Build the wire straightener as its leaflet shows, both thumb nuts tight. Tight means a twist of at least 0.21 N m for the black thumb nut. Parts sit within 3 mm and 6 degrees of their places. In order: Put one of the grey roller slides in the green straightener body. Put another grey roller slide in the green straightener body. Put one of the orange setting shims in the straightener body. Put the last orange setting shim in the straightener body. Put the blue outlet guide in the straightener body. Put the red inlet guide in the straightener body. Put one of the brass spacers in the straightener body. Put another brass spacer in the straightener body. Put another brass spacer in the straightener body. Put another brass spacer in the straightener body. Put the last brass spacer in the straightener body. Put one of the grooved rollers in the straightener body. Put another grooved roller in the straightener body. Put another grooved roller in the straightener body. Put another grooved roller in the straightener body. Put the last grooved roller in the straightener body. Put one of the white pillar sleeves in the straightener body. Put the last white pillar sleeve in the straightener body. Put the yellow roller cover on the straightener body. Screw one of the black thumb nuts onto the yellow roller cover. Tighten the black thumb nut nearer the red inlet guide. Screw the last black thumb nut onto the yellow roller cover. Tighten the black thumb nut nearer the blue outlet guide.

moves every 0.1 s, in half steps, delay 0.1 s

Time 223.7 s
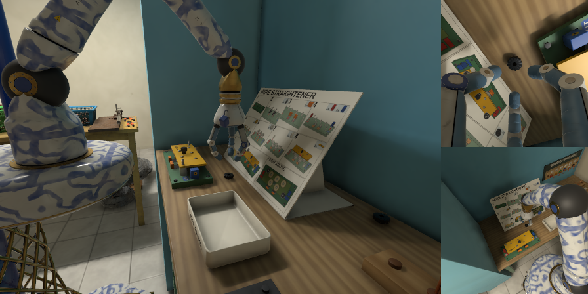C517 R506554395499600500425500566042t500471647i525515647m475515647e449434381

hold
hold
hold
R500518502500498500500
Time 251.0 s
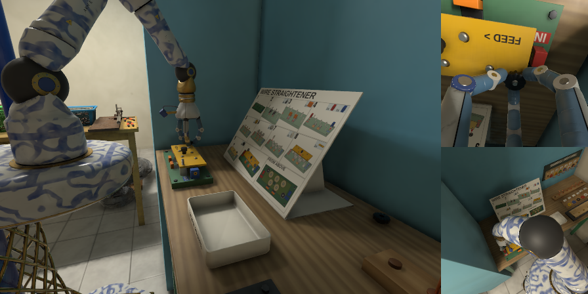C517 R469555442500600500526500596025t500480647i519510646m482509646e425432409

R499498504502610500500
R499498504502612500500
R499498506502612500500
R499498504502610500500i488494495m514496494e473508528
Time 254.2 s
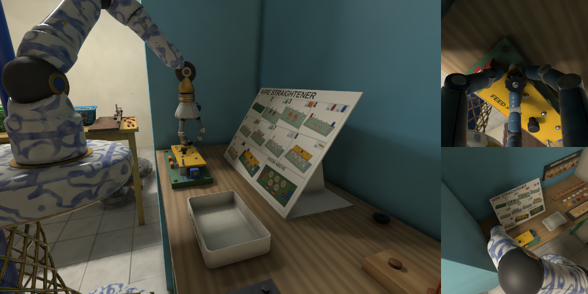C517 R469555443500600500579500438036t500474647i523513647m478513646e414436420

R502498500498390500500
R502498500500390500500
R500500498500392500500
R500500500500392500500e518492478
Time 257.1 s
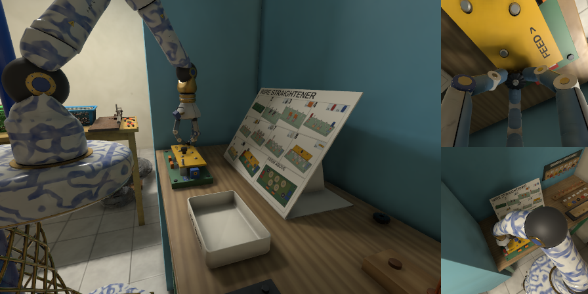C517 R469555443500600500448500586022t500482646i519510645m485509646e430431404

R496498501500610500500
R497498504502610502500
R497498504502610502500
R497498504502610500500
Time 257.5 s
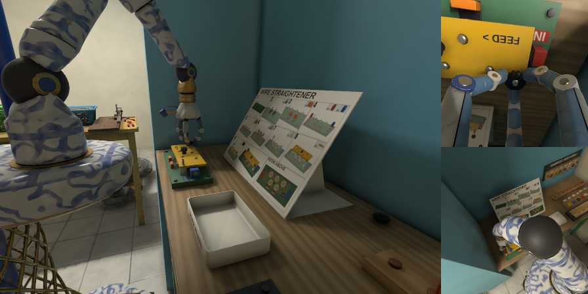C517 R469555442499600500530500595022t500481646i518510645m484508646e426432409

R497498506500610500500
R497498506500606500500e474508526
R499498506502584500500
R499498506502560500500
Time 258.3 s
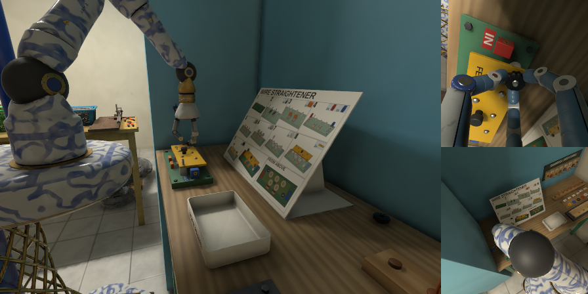C517 R469555442499600500600501508022t500482646i517512645m483508646e419434415

R501498506500548500500
R501498506502546498500
R501498506502546498500e484506514
R501498506500546500500
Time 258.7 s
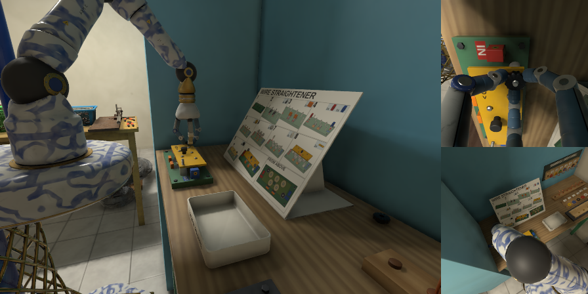C517 R469555442500600500596500472022t500482646i517511645m484509646e416435418

R501498506500546500500
R501498504502546500500
R501498504502548498500
R501498504500548498500
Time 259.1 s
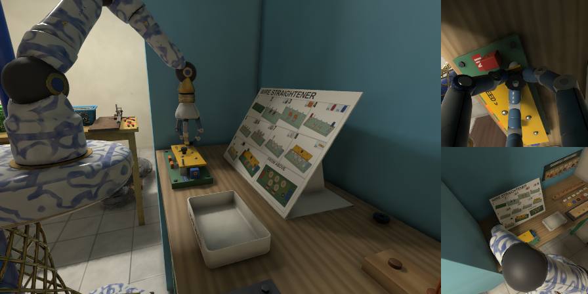C517 R469555442499600500580501440022t500482646i518510645m485509646e414436420

R501498504500546500500m537477467
R503498505502546500500
R503498505502548500500
R503498505500548500500
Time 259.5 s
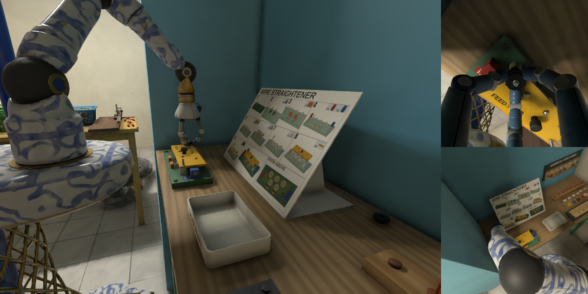C517 R469555442499600500554501416022t500482645i519510645m485510646e412438422

R503498505500546500500t500531480i463480470m536475467
R503498505500546498500e483510516
R504498503500548498500
R502498502500548500500
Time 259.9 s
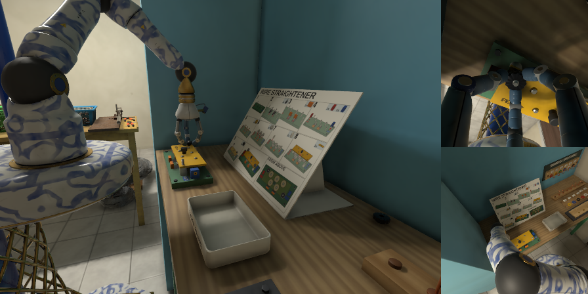C517 R469555443500600500521500402022t500482645i519509645m485510646e409440425

R504498503502548500500i462482470m535475467
R504498503502546500500
R504498503500534500500i460484469m533473467
R504498503500522500500
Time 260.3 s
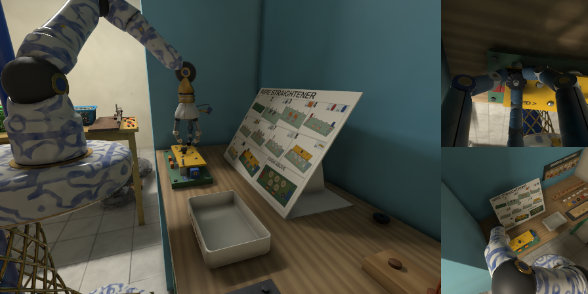C517 R468555443499600500487500401022t500482645i520508645m487511646e407441428

R504498501500518498500
R504498501500516498500m532472467
R504498501500516500500
R504498501500516500500i459485469m532471468
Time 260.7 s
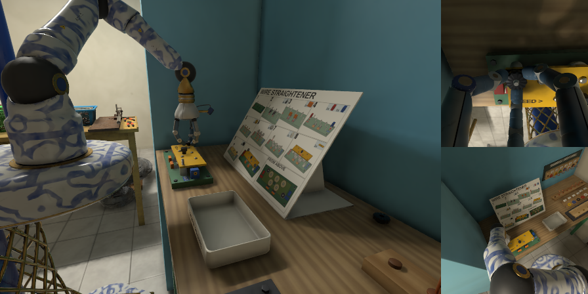C517 R468555443500600500474500403022t500482645i520508645m487511645e406442428

R500500500500500500500
hold
hold
Ri459486469m532471468
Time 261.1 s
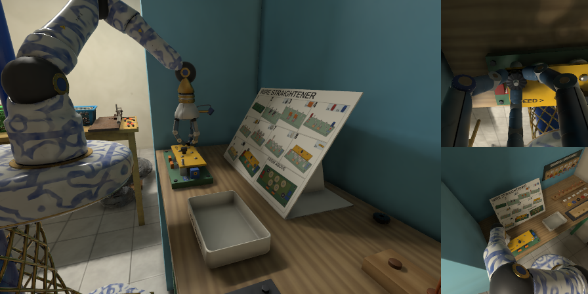C517 R468555443500600500473500404022t500482645i520509645m487511646e406442428

hold
Rt500529481i460485469m532472468
Rt500515492i479491489m518486488
Rt500499500i500499500m501500500
Ri501500500m499500500
Rt500499500i500501500m498500500
Rt500499500i500501500m498500500
Rt500497500i502502500m497500500
Rt500494500i504504500m492502500
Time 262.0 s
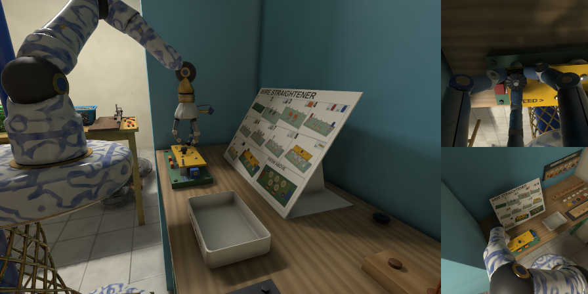C517 R469555443500600500473500404029t500479646i523510646m484513646e406442428

Ri504506500m491502500
Ri504506501m491502501
Ri503505501m493501500
hold
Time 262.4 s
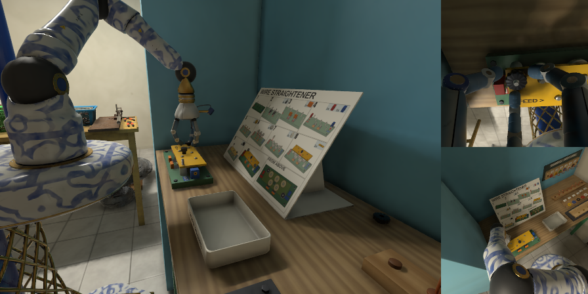C517 R469555443500600500473500404041t500474646i526515646m475514646e406442428

Rm497500500
Rm502500500
Ri501502501
Rt500497500i502502501m501501500
R500488500i500500501m501500501
R500468502t500498501i499500501
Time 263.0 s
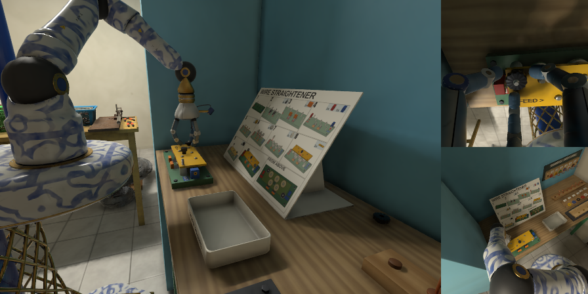C517 R468555443500600500473500404043t500472646i527516646m475515646e406442428

R498456502i498498500
R500456500
R500468500
hold
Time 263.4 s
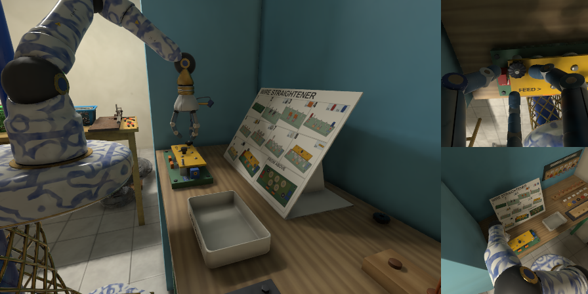C517 R468546443500600501473500404043t500471647i526515647m475514647e403438424

hold
hold
B500497500
B500490500
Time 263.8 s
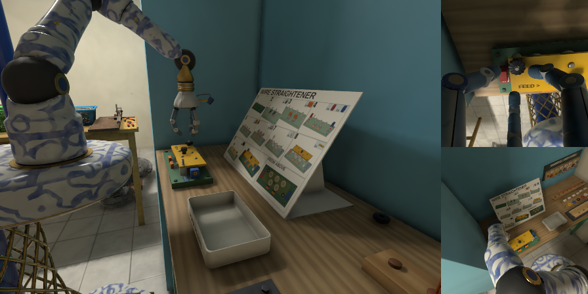C517 R468545443499600500473500404042t500471647i525515647m475514647e403438424

B500481500
B500472500
B499464500
B499456500
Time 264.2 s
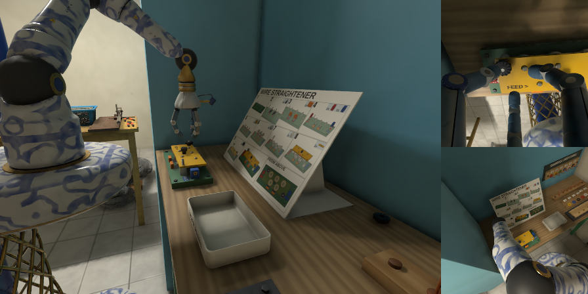C517 R471545434500600500473500404042t500471647i525515647m475514647e407438412

R500498498 B499449500
B500445500
B500442500
B499441500
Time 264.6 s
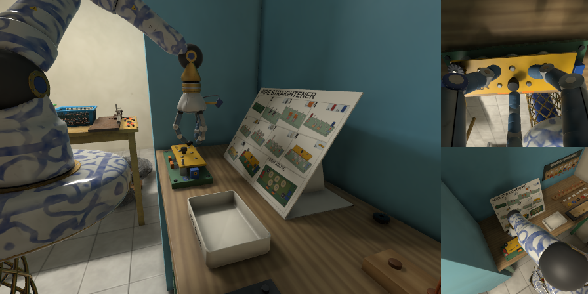C517 R479545412500600500473500404042t500471647i525515647m475514647e415438390

B499440500
B499442500
B499445500
B500450500
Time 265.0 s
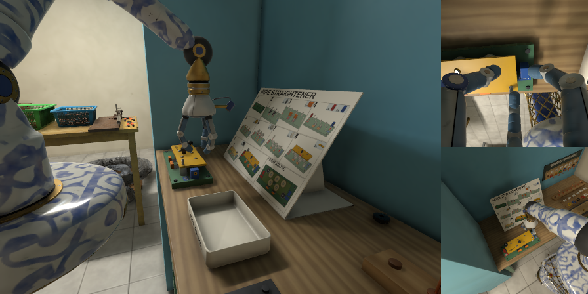C517 R487545388499600500473500404042t500471647i525515647m475514647e422438365

B500456500
B499464500
B499472501
B500481500
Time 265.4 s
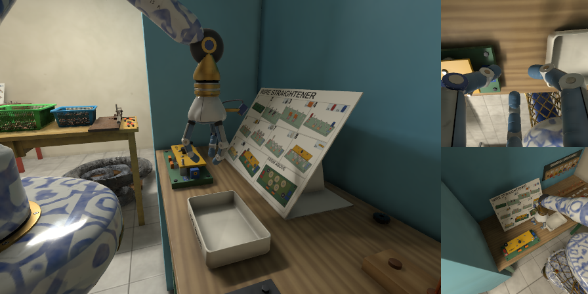C517 R492545370499600500473500404042t500471647i525515647m475514647e428438350

B500490500
hold
hold
hold
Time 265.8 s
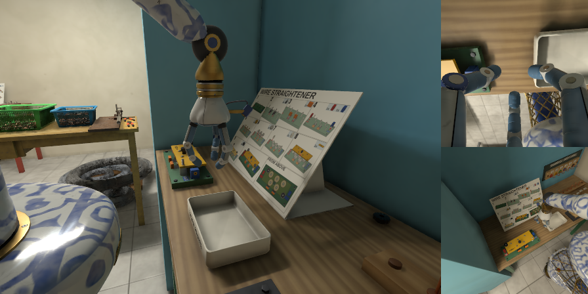C517 R493545367499600500473500404042t500471647i525515647m475514647e428438347

hold
hold
R515504482500484500500
R532508463500466500500
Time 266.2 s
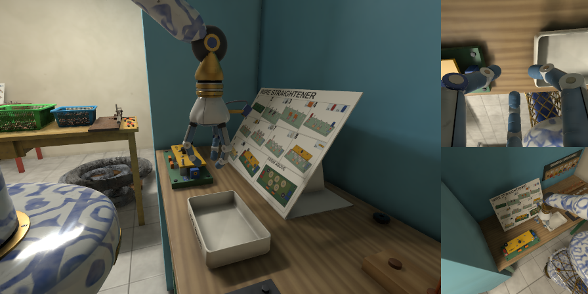C517 R494545367500600500475500403042t500471647i525515647m475514647e430438347

R546510449500450498500
R551510443500438498500
R549510443498434498500
R547510447498434498500
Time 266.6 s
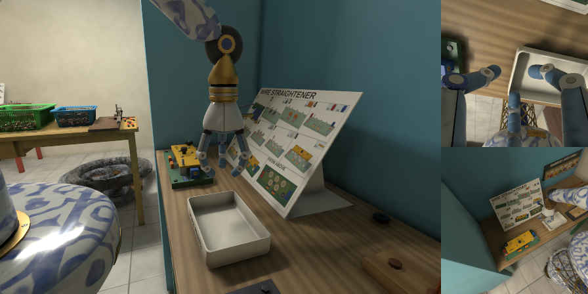C517 R504548355500600500515500401042t500471647i525515647m475514647e441436342

R542510450500434498500
R542508450500434498500
R542508452498434498500
R539508456498432498500
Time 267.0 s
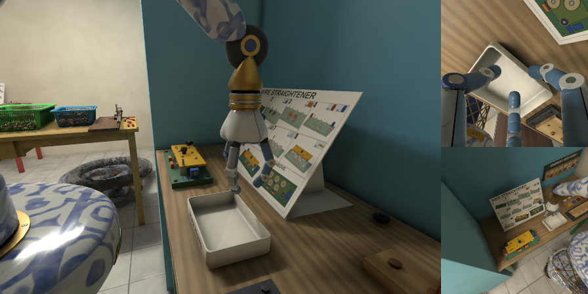C517 R514550344501600500561500421042t500471647i525515647m475514647e452435336

R537508457498432498500
R537508457498434498500
R537508457498434498500e534504477
R537506459498434498500
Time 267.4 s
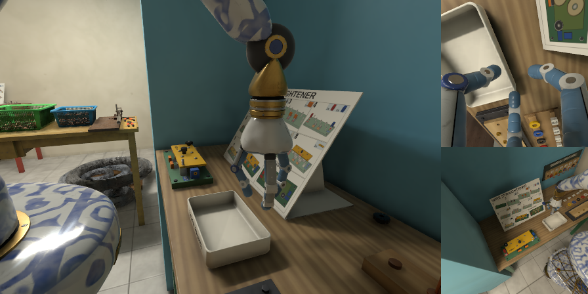C517 R522552335502600500592498462042t500471647i525515647m475514647e461435330

R536506461498434498500
R538508461496434497500
R542508466496434497500
R545506473498434500500
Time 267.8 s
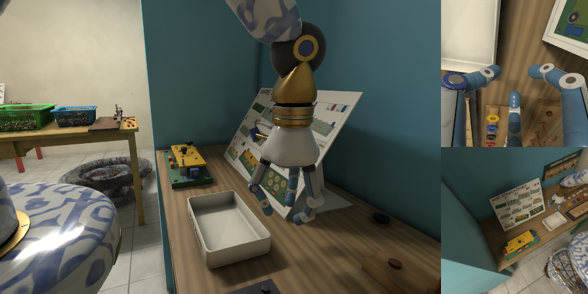C517 R530554326503600499599497512042t500471647i525515647m475514647e469437324

R548504479498434500500
R551504486496434497500
R554502494496434497500
R552502502496436497500
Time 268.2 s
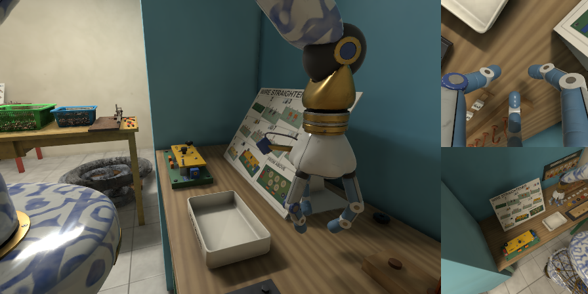C517 R541555323504600499581498559042t500471647i525515647m475514647e477441319

R553502510496434497500
R554500515496434497500
R554500517496436499500
R556498519496434499500e533534495
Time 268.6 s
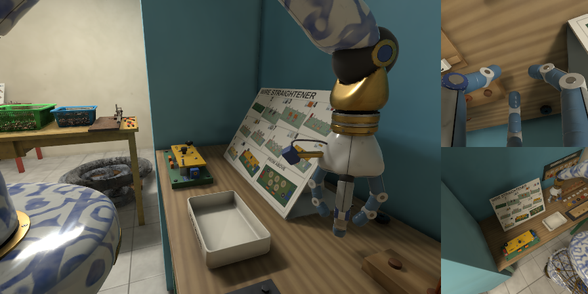C517 R553555325504600499542499591042t500471647i525515647m475514647e485447316

R557498521498434498500e533538497
R559500521498434498500
R561500522496434497500
R563500526496436497500
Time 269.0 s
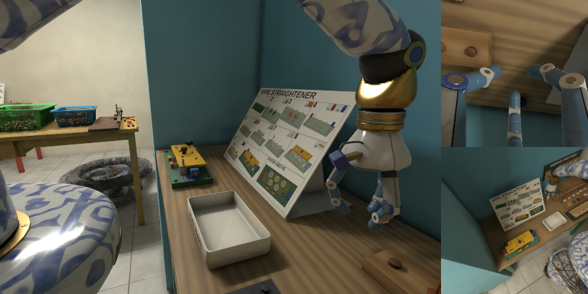C517 R566555330505600499492501600042t500471647i525515647m475514647e493458315

R561500538496436497500
R557500549496438497500
R543500549496450497500
R526500541498464498500
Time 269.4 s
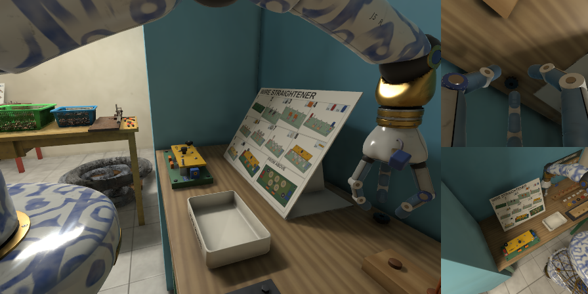C517 R578555337506600499451504587042t500471647i525515647m475514647e499470316

R512500524498482498500
R505500509500494498500
hold
hold
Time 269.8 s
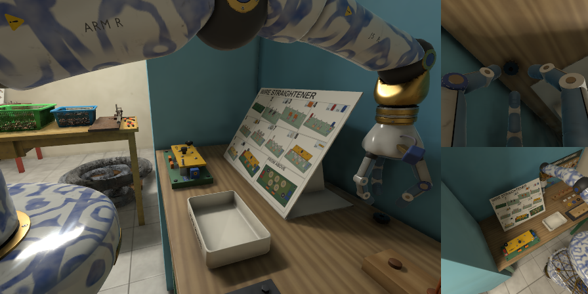C517 R582555343507600499437505577042t500471647i525515647m475514647e501478318

R504514501
R508528501
R510532500
R508530499500502500500
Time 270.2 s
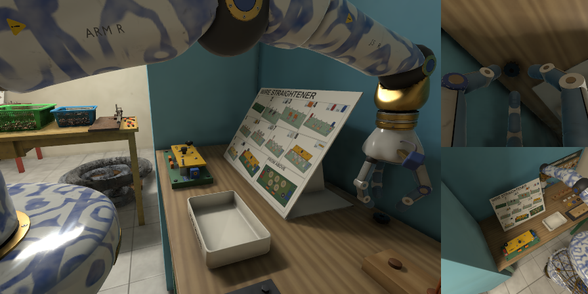C517 R583559343507600499437505577042t500471647i525515647m475514647e503483318

R506528499
R506524499
R504520501
R502520500
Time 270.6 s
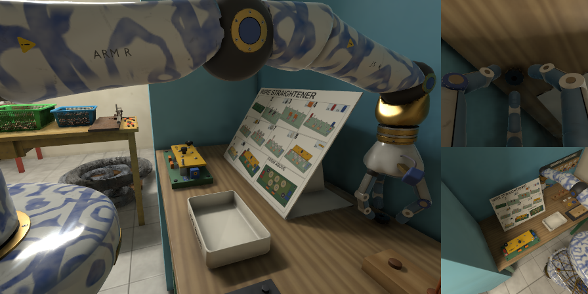C517 R584565343507600499437505578042t500471647i525515647m475514647e504489318

R502512500
hold
hold
Rt500504500i497498500m503498500
Rt500506500i495497500m505497500
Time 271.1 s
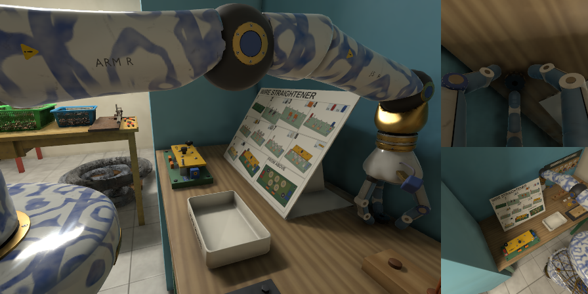C517 R585567343507600499437505578042t500471647i525515647m475514647e504491318

Rt500506500m505497500
Rt500506500i495497500m505497500
Rt500506500i495497500m505497500
Rt500506500i495497500m505497500
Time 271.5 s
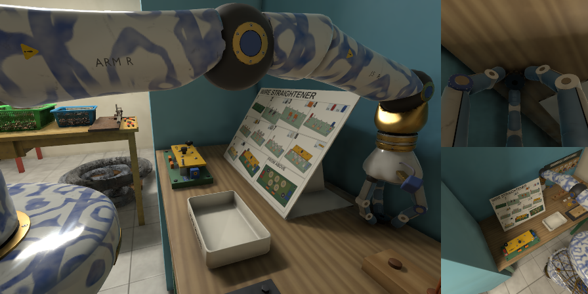C517 R585567343507600499437505578029t500479647i520512647m481511647e504491318

Rt500502499i498499499m503498499
Rt500507496i491495495m510494495
Rt500513493i484491491m517490490
Rt500516492i480489489m520488488
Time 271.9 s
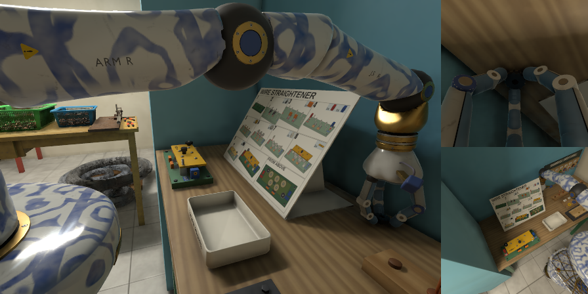C517 R585567343507600499437505578025t500480647i518511647m482510647e504491318

hold
hold
R498474502
R496448501
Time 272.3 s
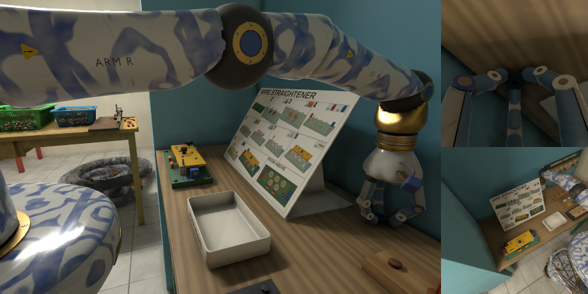C517 R584567343507600499437505578024t500481646i518510646m483510647e504489319

R496426501
R492418497
R482426475500494500500
R466442448500488502500
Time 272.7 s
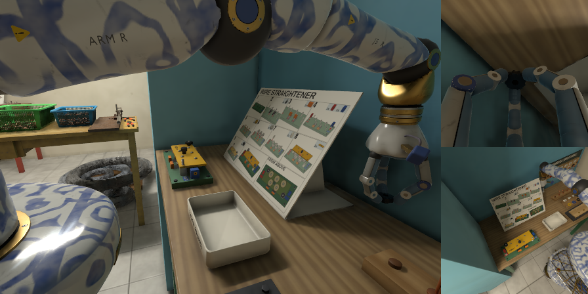C517 R583551343507600499437505577024t500481646i518510646m483510647e501475317

R437466438500480502500
R410488443498474502500
R390498451498472502500
R381502455497468504500
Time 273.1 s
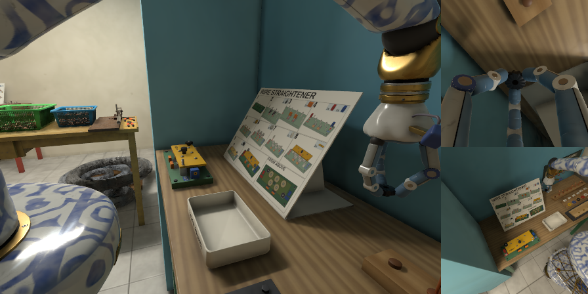C517 R568545330508600500425506566024t500481646i518510646m483510647e488448308

R380502463497464504500e429420473
R379500473499462504500e429432477
R378500501499462504500
R384502532497460504500
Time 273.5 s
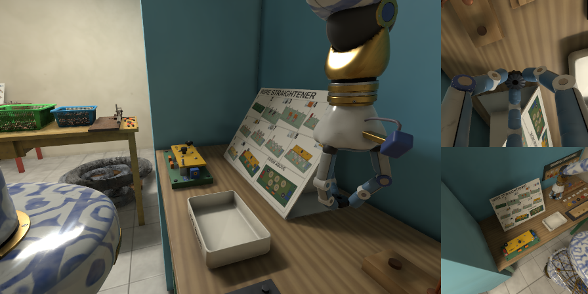C517 R541545323507600502410506544024t500481646i518510646m483510647e472432302

R399502565497458504500
R409500587499458504500
R416500594499458504500
R418502597499458504500
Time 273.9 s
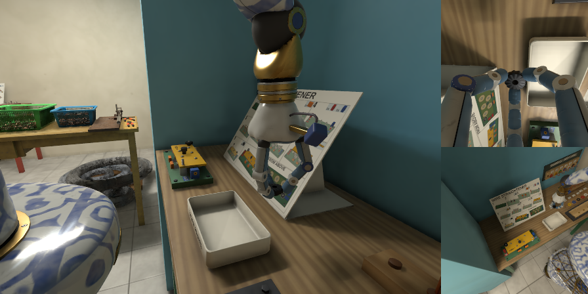C517 R519545338506600502401505513024t500481646i518510646m483510647e462427306

R416502598500458502500
R418500597502460502500
R418500595502462502500
R418500597502462500500
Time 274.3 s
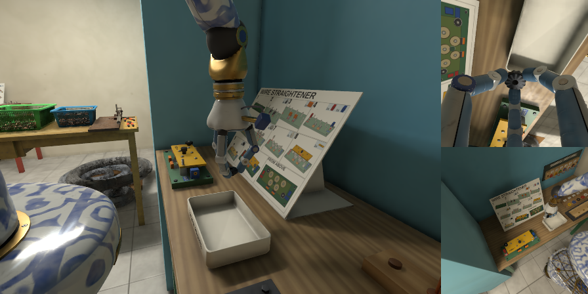C517 R501545359504600504402504482024t500481646i518510646m483510647e458427313

R418500597502464500500
R416500596502468500500
R421500593502472500500e487512547
R426500588502474500500e487514547
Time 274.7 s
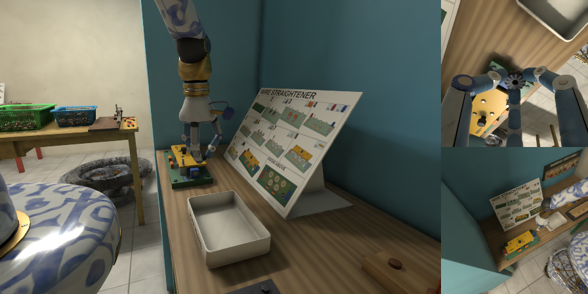C517 R483545380503600505410505457024t500481646i518510646m483510647e456429322

R443506564502480500500e494514538
R466512539502488500500
R485510518
R495504505
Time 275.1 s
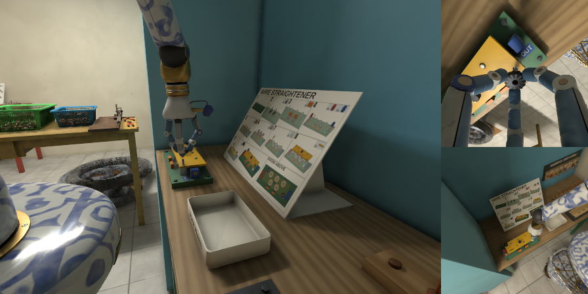C517 R472547392503600506416505446024t500481646i518510646m483510647e455431328

hold
hold
hold
hold
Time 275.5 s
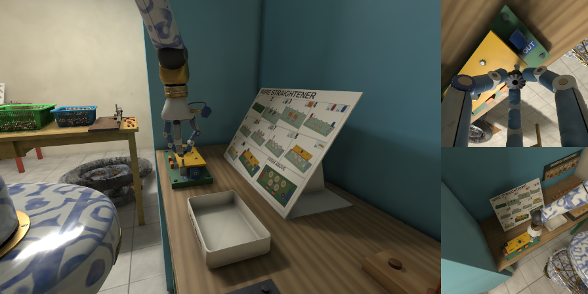C517 R471547392502600506416505446024t500481646i518510646m483510647e455431328

R500498498
R502498498
hold
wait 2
R500510498499500504500
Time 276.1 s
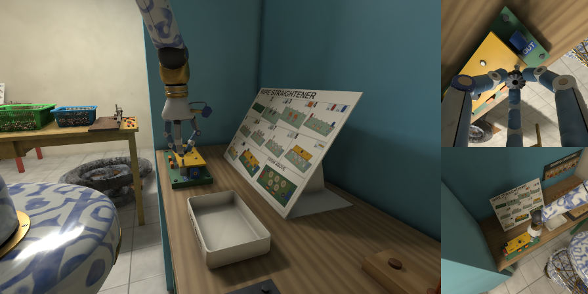C517 R472547392502600506416505446024t500481646i518510646m483510647e455431328

R502518498497500506500
R502516498
R500510500
R500508500
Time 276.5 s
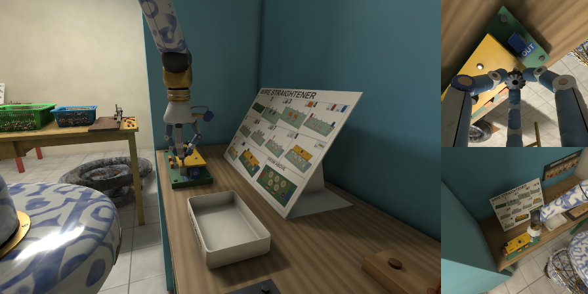C517 R472550392500600505416502446024t500481646i518510646m483510647e457433330

R500506500
hold
hold
hold
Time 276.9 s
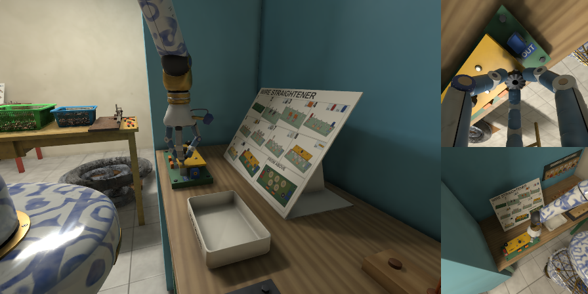C517 R472551392500600505416503446024t500481646i518510646m483510646e457434330

R500506500t500513494i482490490m517489490
R500510500t500512495i483491491m516489491
R500510500t500511495m515490491
R500508500502508500500i484492492m515490492
